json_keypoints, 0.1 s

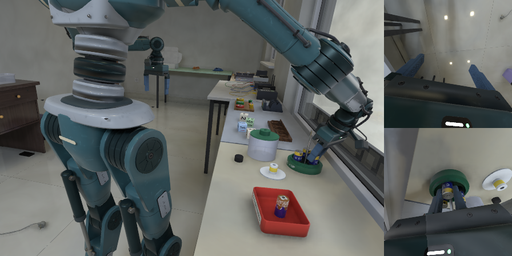R 419 -498 51, 15 32 -94, -90 44 0, 25. L 462 220 168, 0 0 -100, 0 100 0, 110. Base. Camera -394 -492 369, 82 48 -33, 52 -85 6
{"right": {"points": [400.8, -535.9, 163.1, 439.2, -507.4, 50.8, 398.9, -487.8, 50.9]}, "left": {"points": [461.9, 220.2, 288.5, 462.0, 284.8, 168.3, 462.1, 154.8, 168.6]}, "base": [0.0, 0.0, 0.000]}

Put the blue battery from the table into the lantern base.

{"right": {"points": [399.6, -535.4, 148.6, 426.2, -502.5, 35.9, 408.2, -493.7, 36.0]}, "left": {"points": [463.6, 218.3, 288.3, 463.4, 283.3, 168.2, 463.5, 153.3, 168.3]}, "base": [0.0, -0.1, 0.000]}
